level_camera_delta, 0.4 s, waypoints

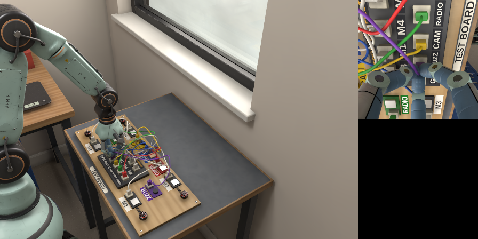R -247 859 919, -1 100 0, -100 -1 -6, 2, tips 0 -8 148, 8 5 147, -8 5 147. Base. Camera 934, 0 61 79, 100 0 0

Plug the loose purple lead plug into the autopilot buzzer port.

R497503501500500500498t500504499i497498499m506496499
